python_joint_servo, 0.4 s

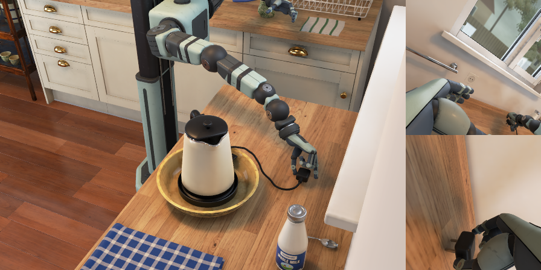R joints 104 24 4 31 14 -14 -48, 720 -539 36, 12 -57 -81, 99 0 14, 29, tips 13 16 104, 13 79 107, 5 36 61, -8 34 54. L joints 143 63 50 137 4 17 23, 451 52 268, 11 -99 -10, -99 -11 5, 81, tips 13 10 103, 18 -89 104, 3 -89 105, -11 -90 102. Torso joints 687. Camera 893 -1556 951, -35 71 -61, 91 42 -3
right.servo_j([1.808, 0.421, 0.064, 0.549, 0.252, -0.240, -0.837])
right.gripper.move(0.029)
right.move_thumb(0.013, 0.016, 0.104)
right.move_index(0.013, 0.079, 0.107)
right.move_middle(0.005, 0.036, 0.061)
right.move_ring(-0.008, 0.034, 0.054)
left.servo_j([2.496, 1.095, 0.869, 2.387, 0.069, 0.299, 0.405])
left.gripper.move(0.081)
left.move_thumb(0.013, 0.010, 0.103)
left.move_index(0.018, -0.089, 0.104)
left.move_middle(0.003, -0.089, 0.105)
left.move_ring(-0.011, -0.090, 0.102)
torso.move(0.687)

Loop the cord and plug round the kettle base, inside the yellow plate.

right.gripper.move(0.026)
right.move_thumb(0.013, 0.017, 0.104)
right.move_index(0.013, 0.076, 0.105)
right.move_middle(0.005, 0.036, 0.062)
right.move_ring(-0.008, 0.034, 0.055)
